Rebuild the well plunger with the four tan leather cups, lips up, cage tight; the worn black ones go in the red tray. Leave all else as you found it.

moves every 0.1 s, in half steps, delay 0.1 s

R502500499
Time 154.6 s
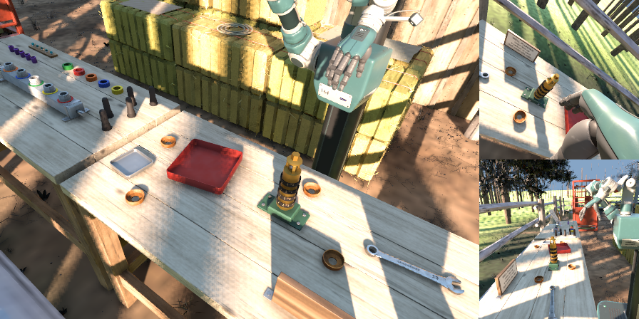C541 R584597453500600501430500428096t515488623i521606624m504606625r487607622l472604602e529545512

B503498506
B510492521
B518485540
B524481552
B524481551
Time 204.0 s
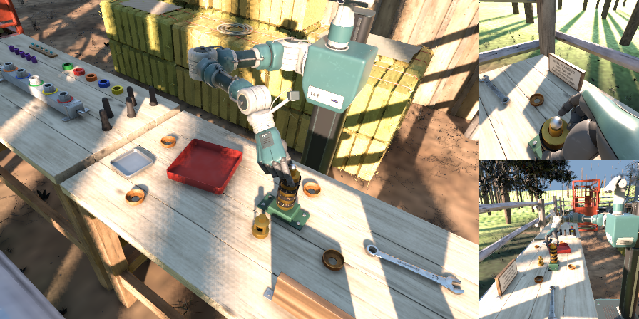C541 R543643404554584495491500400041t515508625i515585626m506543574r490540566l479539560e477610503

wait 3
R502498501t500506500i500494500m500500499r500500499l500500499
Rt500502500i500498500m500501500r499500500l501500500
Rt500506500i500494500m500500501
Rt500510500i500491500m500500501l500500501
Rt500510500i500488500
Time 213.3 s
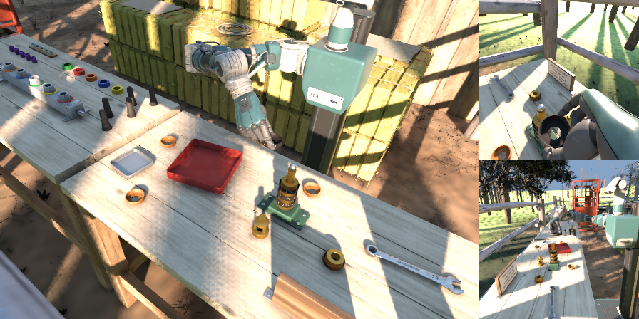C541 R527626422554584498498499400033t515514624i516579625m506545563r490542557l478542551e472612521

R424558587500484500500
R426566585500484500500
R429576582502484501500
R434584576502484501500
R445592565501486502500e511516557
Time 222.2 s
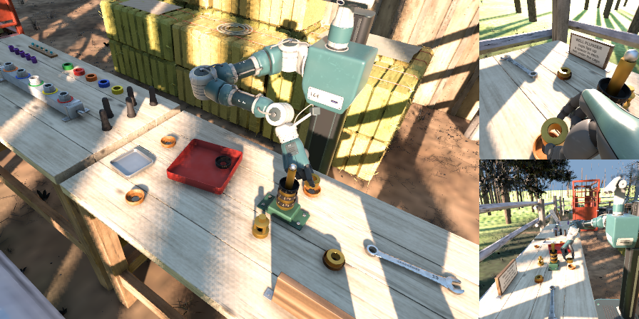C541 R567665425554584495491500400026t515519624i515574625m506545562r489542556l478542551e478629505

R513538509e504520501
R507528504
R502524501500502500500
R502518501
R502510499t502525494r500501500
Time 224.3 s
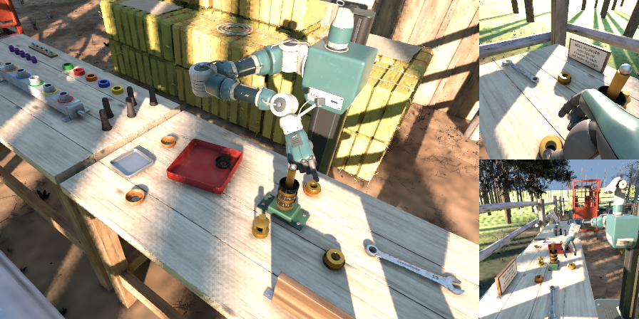C541 R567655425554584494489500401037t515511625i514583625m506543572r490541562l479539557e477622504

R449388456t500495500r500500502
R436402447i500503500r500500502l500500502
R430422440500498500500e503466495
R432460442r500499501e504486493
R441500450r500499501e502510493
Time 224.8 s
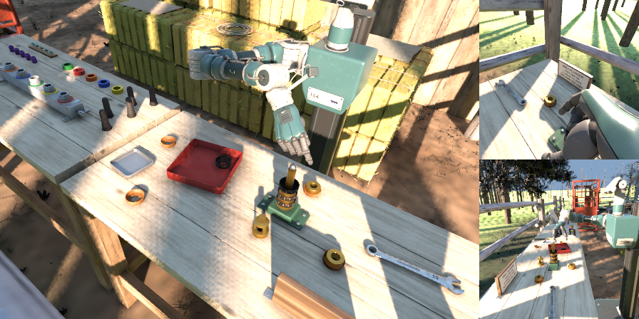C541 R553629413554584495490500400044t515506625i515587625m506543574r490541565l479539559e477609503

R459552465e499532498
R475586478
R490604492
R498594499
R502572501
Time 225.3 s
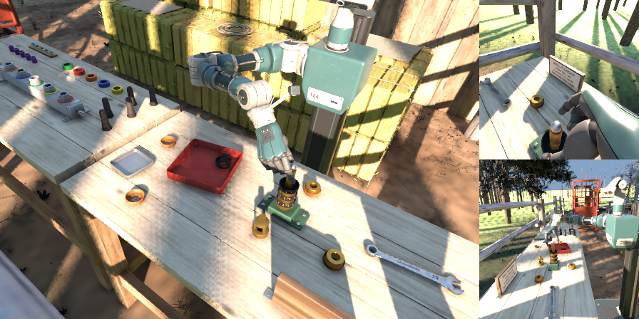C541 R543641404554584495491500400045t515506625i515588625m506543574r490540566l478539560e477616503

R504548499
R502524499
hold
hold
hold
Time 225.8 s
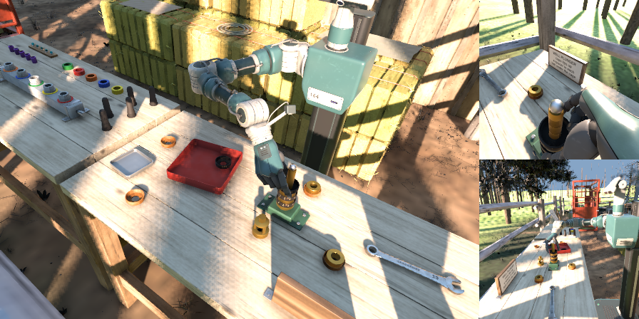C541 R543653404554584495491500400045t515506625i515588625m506543574r490540566l478539560e477622504

Rt500502500i500497500
Rt500507500i500492500
Rt500511500i500488500
Rt500510500i500488500
Rt500505500i500499500
Rt501506499i501491499m500500499r500500499l501501499
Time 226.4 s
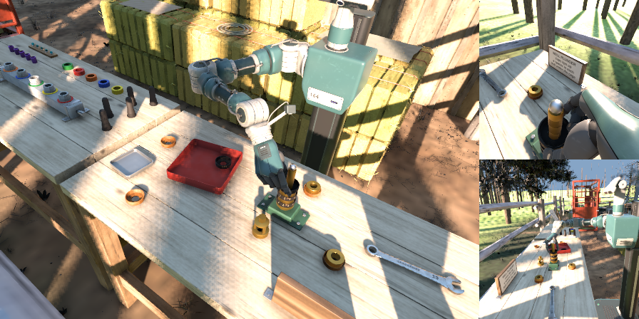C541 R543652404554584495491500400034t515513625i515580626m506543574r490540566l478539560e477622504

Rt502516498i502482497m500500497r500500497l501500497
Rt502523496i503474495l501500497
R504496501m500500497r500500497l501500497
R504474501t501525495i502474494m500500497r500500497l501500497
R504446501m500500497e499470496
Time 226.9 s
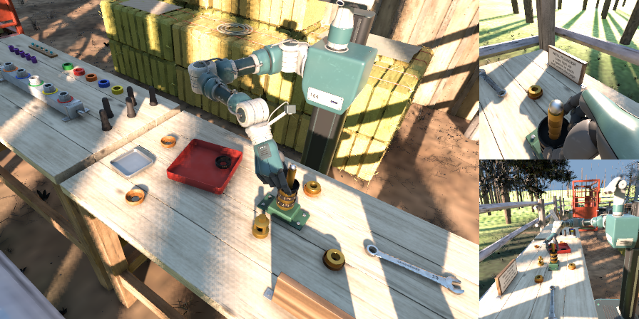C541 R543652404554584495490500400032t515514624i516579625m506543570r490540562l479539556e477622504

R502414501t502525495m500500497r500500497l500500498e500454492
R502396501e500448492
R501388504m500500497r500501497l500501498e504450491
R498396507500502500500e502448499
R478432518500508500500m500500497r500501498l500501498e493468521
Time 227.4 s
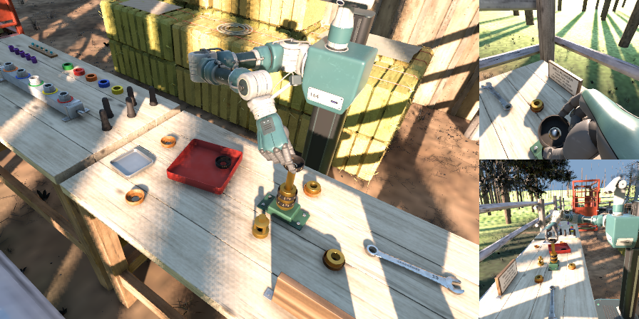C541 R543629404554584495490500400032t515514624i514579625m507543566r490540558l479540553e477611502

R453464533500516500500
R423500552500528500500
R406532565500536500500t501525495m500502499r500501499l500501499
R399554571500544500500
R401566570500548500500
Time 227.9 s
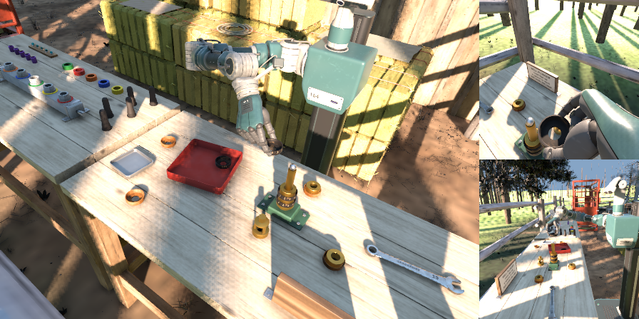C541 R526627415552584483470500405033t515514624i514579625m507545563r490541556l478541551e473608516

R406574567502552499500r499502499l500501500e491522612
R408578565502554499500
R412584563501552502500
R417590560501548502500
R427594553501542502500
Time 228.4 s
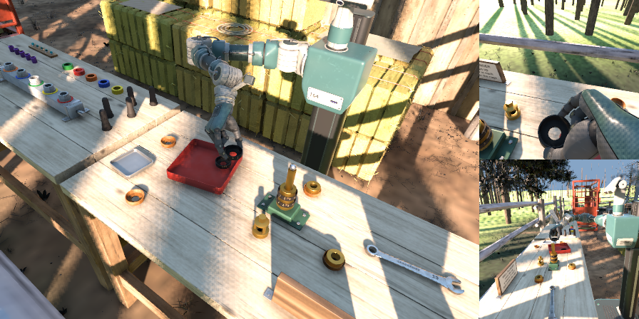C541 R501646430540584462432500427033t515514624i514579625m507545563r490543556l478542551e471615543

R439594543501536502500
R460580529501526502500
R479560516500516500500
R495532505
hold
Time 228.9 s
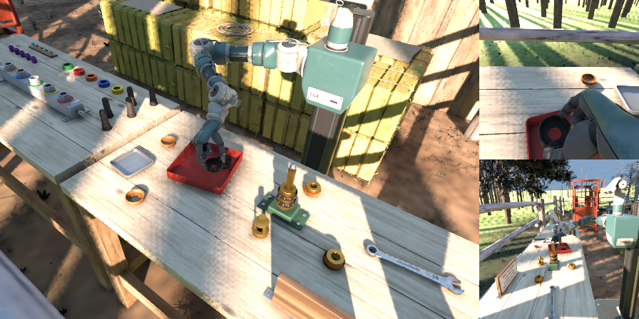C541 R489666437530584454416500445033t515514624i514579625m507545563r490543556l478542551e473621554

hold
hold
R502516499
R502534499e500504500
R502546499
R502542499
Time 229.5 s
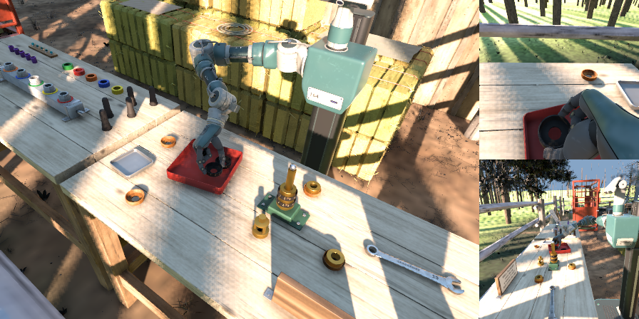C541 R489671437530584454416500445033t515514624i514579625m507545563r490543556l478542551e473623554

R502538501
R502528501
R502514501
Rt500525495i504474494
hold
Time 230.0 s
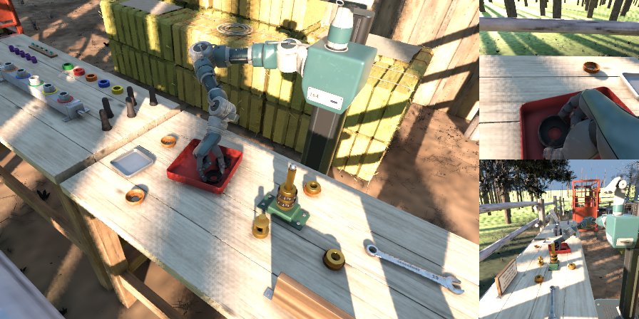C541 R489678437530584454416500445033t515514624i514579625m507545563r490543556l478542551e473625553

hold
Rt501513498i501486498
R502498499501498502500t502500500i499500500
Rt502499500i499501500
R502498499500498500500t501499500i499502500
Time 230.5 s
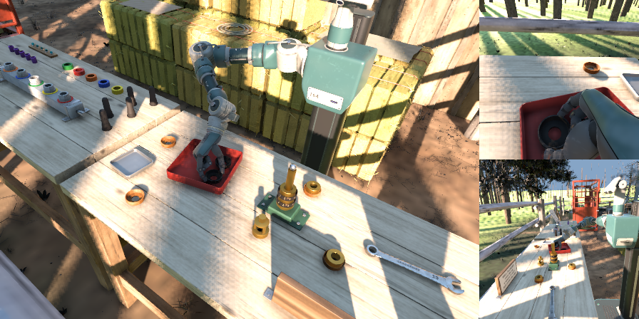C541 R489678437530584455417500445035t514512624i515580625m507545563r490543556l478542551e473625554

Rt500499500i500502500
R502494501t500498500i500502500
R502474501t500495500i500505500m500499504r500498504l500498503
R506448498500498500500m500498507l500499503
R523426485500488500500t501498500m500498507r500498507l500499503
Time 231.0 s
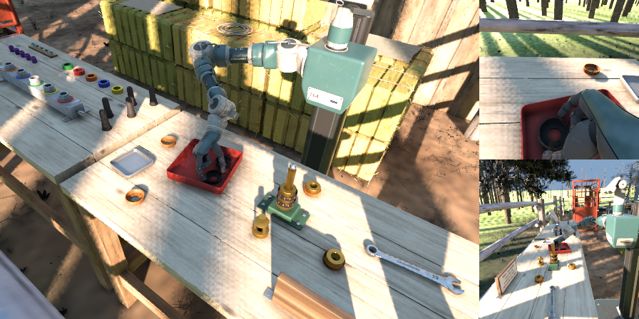C541 R489675437530584455417500444041t514508624i515585625m507545565r490542558l478541552e473624554

R546416471500476500500m500500506r500500504l501498504
R574418451500462500500m500500505r500500504e489476451
R593428437500452500500t500503500i500497500r500499504l501499505e488474426
R607442427500444500500t500504500r500499503l501500503
R612452426500440500500t501512500i501489500m500500498r500500499l500501500
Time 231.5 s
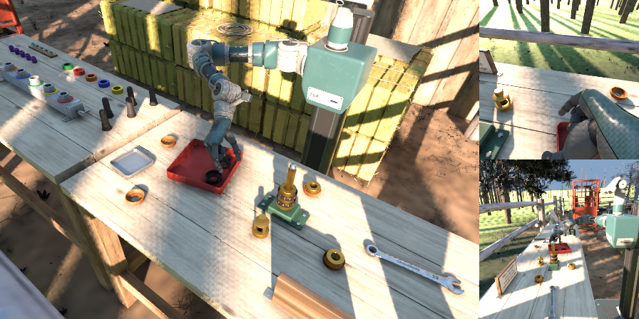C541 R504656428542584465436500423040t515509624i515585625m507543574r490540565l479539559e471619545

R616462423500440500500t500502500i500497500m499500500r500500501l500500501
R618470422500442500500t500498500i500501500m500500501r500500501l500500501e511490379
R618482424500448500500e519492379
R610492431500456500500
R583510448498470501500i500501500
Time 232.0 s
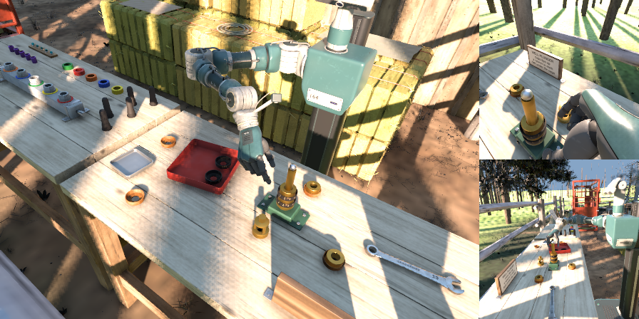C541 R533649410553584489479501402037t515511624i515582626m506543574r490540566l478539560e473616517

R555526466498482501500
R525538485
R511538495
R502526499500500500500
R502510501
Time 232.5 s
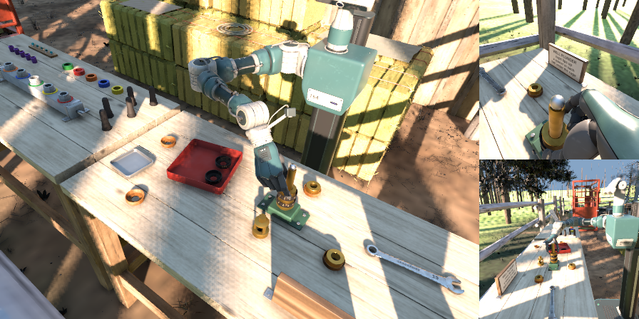C541 R543656404554584495491500400037t515511624i515582626m506543574r490540566l478539560e477620504

hold
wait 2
Rt500506500i500495500
Rt500511500i500489500
Rt500512500i500488500
Rt500501500i500498500
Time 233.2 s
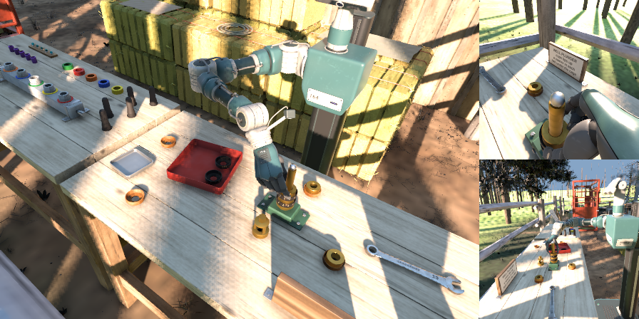C541 R543656404554584495491500400029t515516624i515578626m506543574r490540566l478539560e477621504

Rt500508498i501491498m500500498r500500498l501500498
Rt501518496i502481495m500500497r500500497
Rt502522495i503477494m500500497r500500497l501500497
Rm500500497r500500497
R504486501t502524494i503475494m500500497r500500497l501500497
R504462501m500500497r500500497
R504430501m500500497r500500497l500500498
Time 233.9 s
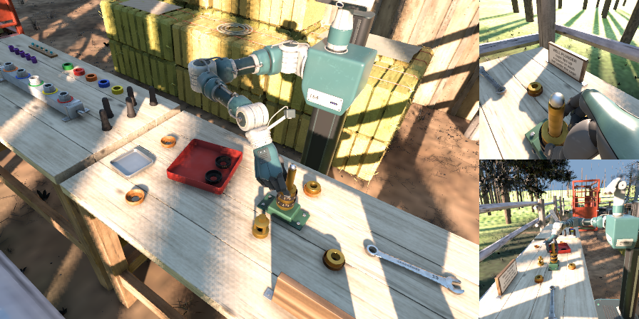C541 R543655404554584495491500400025t515519624i515575625m507543569r490540562l479539555e477620504

R502402501m500500497r500501497l500500498
R502384501
R502378501m500500497r500501498l500501498e504442493
R492388502499502498500e504444499
R472406505500506500500
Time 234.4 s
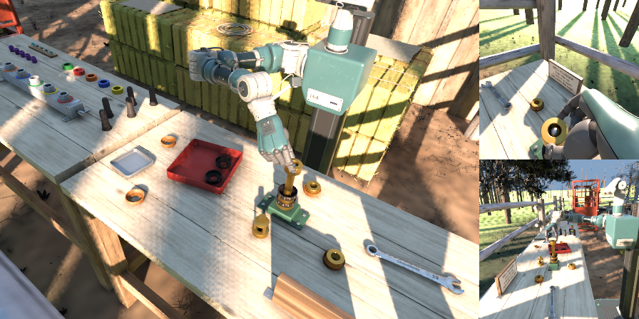C541 R543630404554584495491500400024t514520624i515574625m507543565r490541558l479540552e477610502

R441432510500512500500m500501499r500501499l500501499
R407458517500516500500
R382484522500522500500
R371504523500524500500m500501499r499501499l500501499
R371518523500526500500e482516563
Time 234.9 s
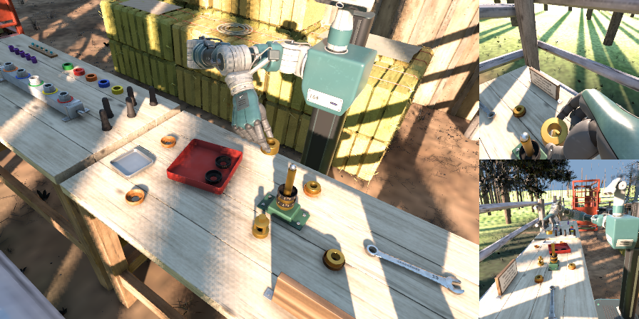C541 R522618407553584488477500403025t514520624i515574625m507544563r490542557l478541551e475604510

R373526522500528500500e485516560
R375532522500530500500e489514557
R377538521500532500500e491520552
R377542521501532502500e494516547
R380544522501532502500
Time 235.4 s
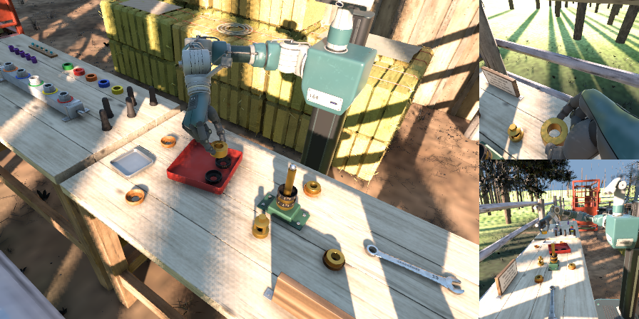C541 R490626411549584475454500411025t514520624i515574625m507545562r490543556l478542550e471608525

R380546522501532502500
R382550522500532500500
R383552519500532500500
R385556521500532500500
R387560520501528502500e500516506
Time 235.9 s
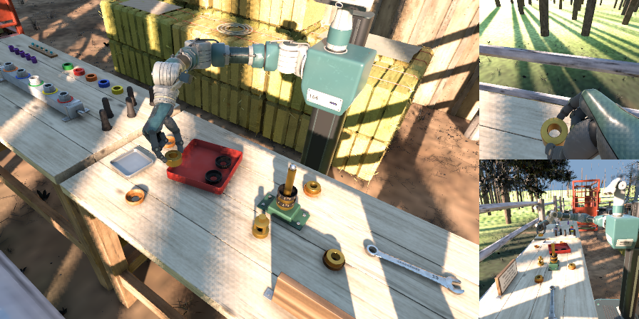C541 R459639415540584463432501427025t514520624i515574625m507545562r490543556l478542550e470613533

R389564520501526502500
R395568518501524502500
R407572515498520501500
R428568511498516501500
R456558508501512502500
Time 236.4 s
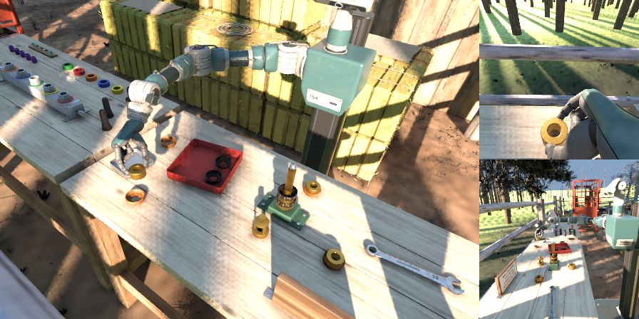C541 R432657418532584456419500442025t514520624i515574625m507545562r490543556l478542550e471619532

R483536505
R496516501
R502500499
Rt504524494r500501500
hold
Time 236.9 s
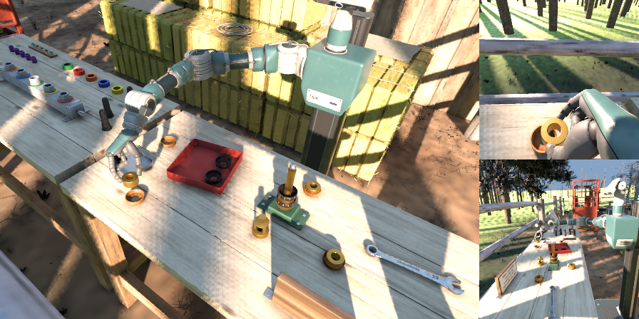C541 R427664419530584455416500445025t514520624i515574625m507545562r490543556l478542550e471622530

hold
hold
hold
R505494503
hold
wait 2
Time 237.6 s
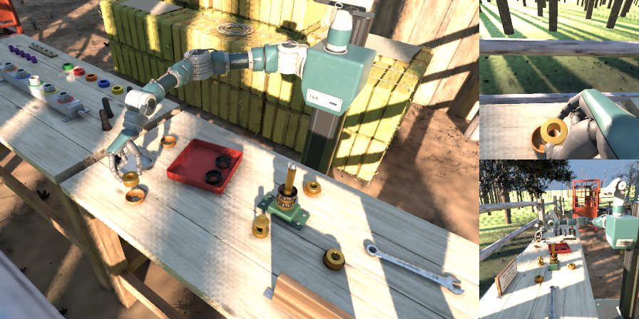C541 R427664419530584455416500445025t516519624i515574625m507545562r490543556l478542550e471622530

R508506490e503496487
R513516478
R517532471
R514544475
R511538487t501524494
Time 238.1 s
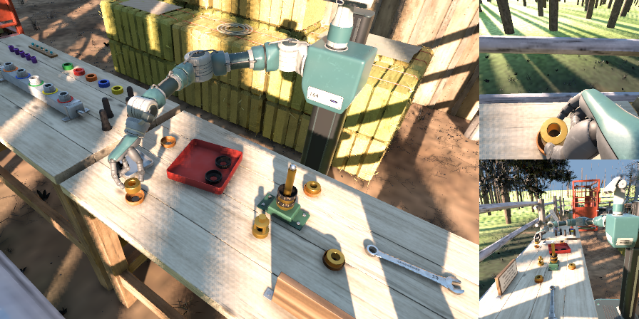C541 R429668415530584455416500445025t516519624i515574625m507545562r490543556l478542550e471622527

R505526496
R502518501
R502516501
hold
hold
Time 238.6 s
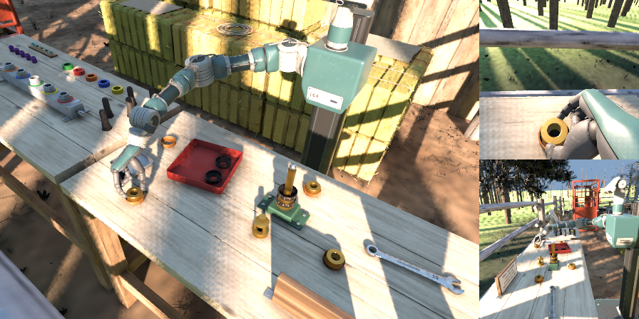C541 R430675414530584455416500445025t515519624i515574625m507545562r490543556l478542550e472626525

hold
R504498501t502518497i502481496
R504498501500498500500t501506499i501494499
Rt500499500i500501500
R502496501i500501500
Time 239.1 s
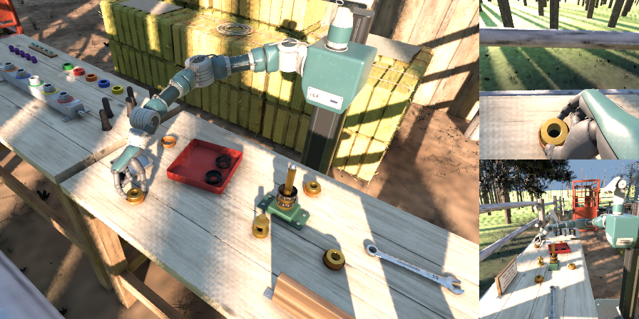C541 R430676414530584455417500444027t515518624i514575625m507545562r490543556l478542550e472626525

Rt500499500i500502500
R504492501t500498500i500502500
R506476500500498500500t500495500i500505500m500499502r500499501l500499501
R516454500500496500500t500494500i500505500m500499506r500500503l501497503
R546436496500490500500t501496500i501504500r500499504l500499504
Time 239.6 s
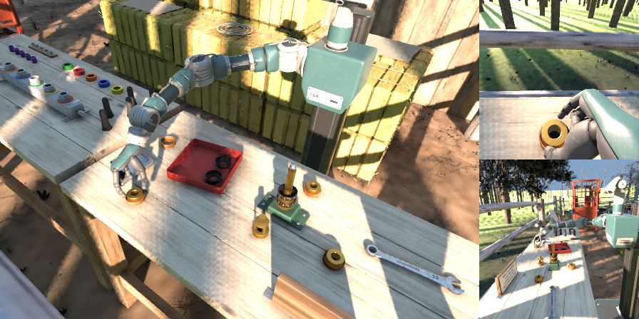C541 R430673414531584455417500444033t514514624i514580625m507545564r490543557l478541551e472626525

R583430492500484500500m500500506r501497505l501499503e494470522
R613436488500478500500m500500506r500497504l501499505e494470524
R627444486500474500500t500498500i500502500r500498504l501499504
R636454484500470500500t500494500i500505500m500500503r500500502l500500504
R638460483500468500500t500495500r500500502l500500502
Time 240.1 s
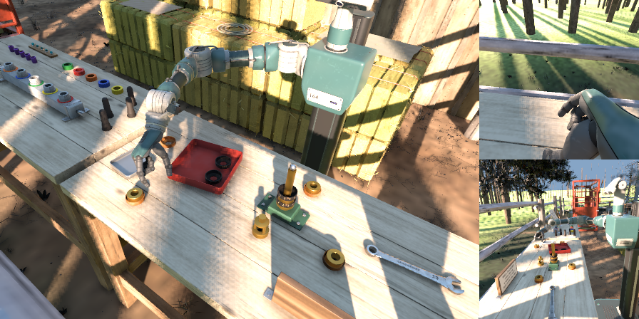C541 R453658412537584461427500431038t515510624i515584625m507544573r490539564l479539558e471619530

R640466483500464500500
R640468483500462500500r500500502e501490481
R642474482499462498500r500501501
R645478483499464498500
R645484483502464499500
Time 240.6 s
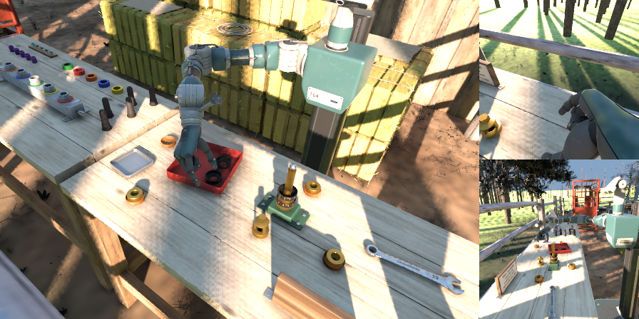C541 R488650409547584473451500413045t515506624i515587625m507544574r490540566l479539559e471617528

R644484481500464500500e507500450
R644488481500466500500e509494444
R643496484500468500500
R643506484500472500500
R635516484500476500500
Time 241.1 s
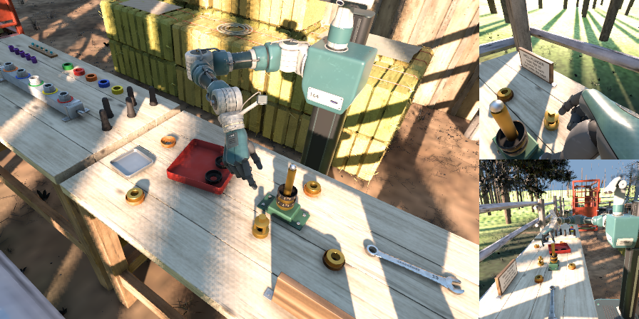C541 R524647406553584489479500402045t515506624i515587625m507544574r490540566l479539559e473616515

R606534488499482498500
R571548493500488500500
R532552497500494500500e508524485
R512542499e503518497
R502526501e501510502
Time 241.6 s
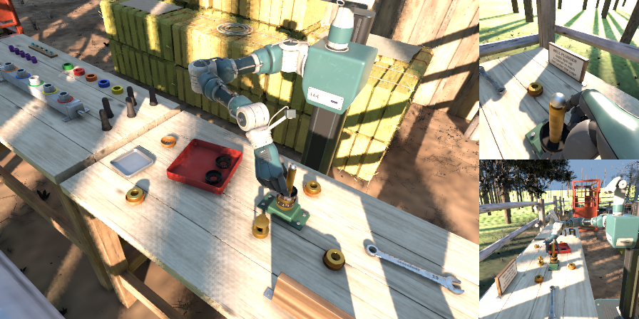C541 R543657404554584495491500400045t515506624i515587625m507544574r490540566l479539559e477621504

hold
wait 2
R502500499
Rt500506500i500495500
Rt500511500i500489500
Rt500512500i500488500
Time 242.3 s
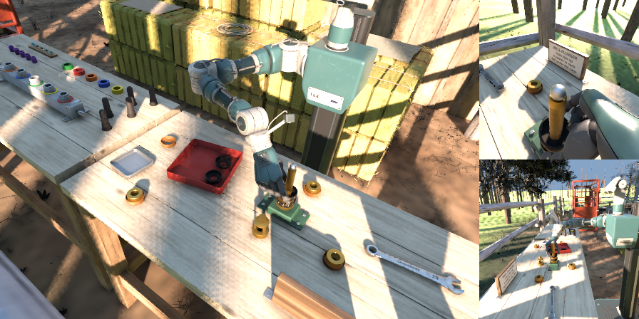C541 R543659404554584495490500400040t515509624i515584626m507544574r490540566l479539559e477622504

Rt500506500i500494500
Rt501507499i501493499m500500499r500500499l500500499
Rt501516498i502484498m500500497r500500497l501500498
Rt501523496i502477495l501500497
Rm500500497r500500497
R502486501t501525495i502474494m500500497r500500497l501500497
R502462501m500500497r500500497
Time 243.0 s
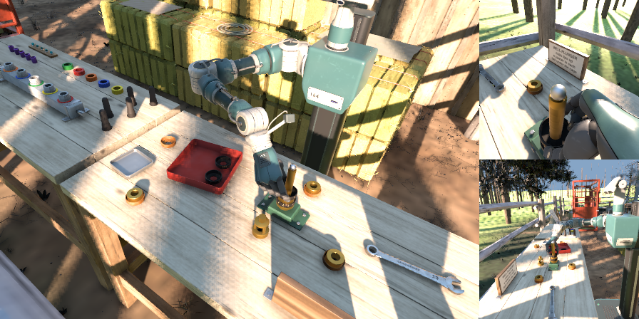C541 R543659404554584495491500400030t515515624i515578625m507544571r490540563l479539557e477622504

R502428501m500500497r500500497l500501498
R502400501m500500497r500500497l500500498
R502384501e500444492
R502378501m500500497r500501498l500501498e502438493
R496386507500496500500e501446502
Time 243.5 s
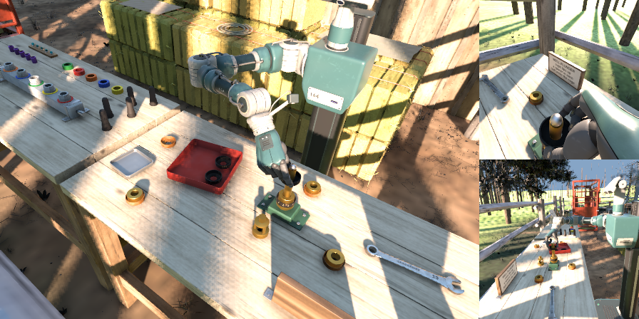C541 R543642404554584495490500400032t515515624i514578625m507544566r490540558l479539553e477614503

R483400521500492500500
R460426542500488500500m500501498r499501499l500501499
R435458567500486500500
R418494587500482500500
R410518595502476499500r500502499l500501500e475536592
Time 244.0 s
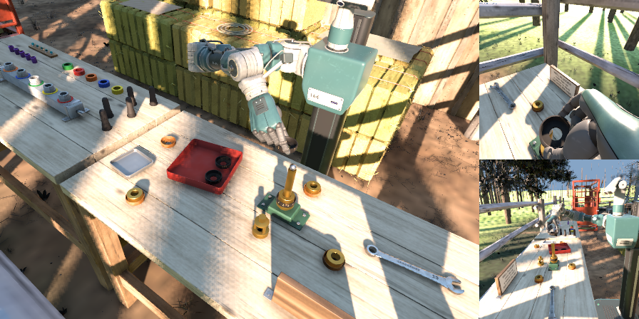C541 R535620412554584498497500400033t515514624i514578625m507545563r490541557l478541551e475606509

R409534593502474499500e481538590
R413546590502472499500e488534586
R415556590500472500500
R416558587500470500500
R417564585501472502500
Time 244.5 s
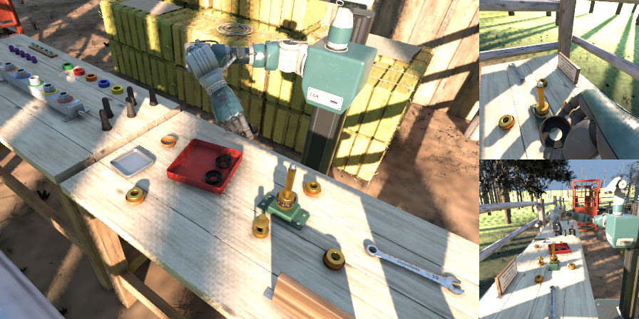C541 R512629435554584510518500402033t515514624i514578625m507545562r490543556l478542551e470615532

R419570582502472501500
R423576581501474502500
R426580578500476500500e506516544
R434586570500478500500
R443592559501482502500
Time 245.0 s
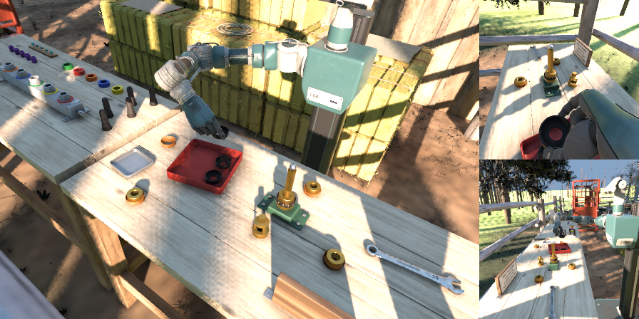C541 R491646455550584521540499408033t515514624i514578625m507545562r490543556l478542551e471622546

R462588542501486502500
R481572522
R495544505
R504520499t500526495
hold
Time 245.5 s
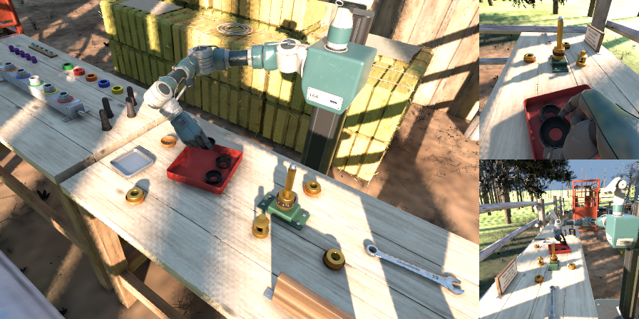C541 R481666464548584526548500412033t515514624i514578625m507545562r490543556l478542551e472626549

hold
hold
R502514499
R502532499
R502544501
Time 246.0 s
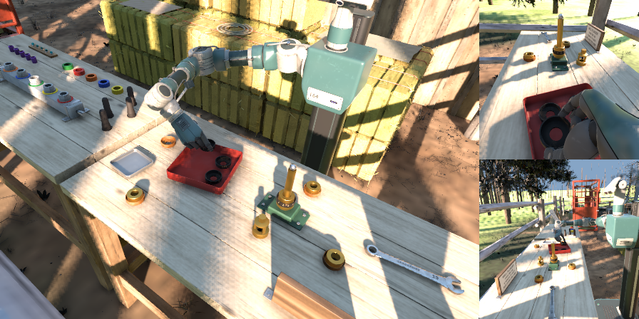C541 R482667464548584526548500412033t514514624i514578625m507545562r490543556l478542551e472627549

R502544501
R502538499
R502528499
R502514501
hold
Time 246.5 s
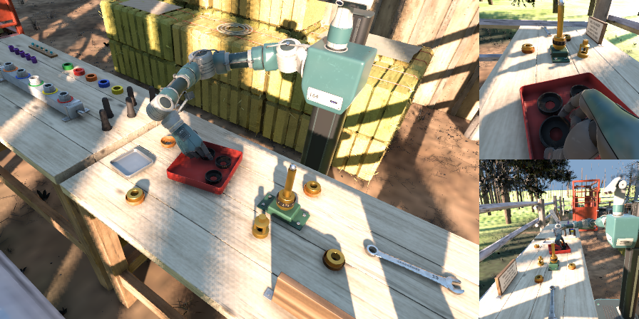C541 R482677464548584526548500412033t514514624i514578625m507545562r490543556l478542551e473630548

R502500501
hold
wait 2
Rt501520497i503480497
R502498499500502500500t500507499i501493499
Rt500499500i500501500
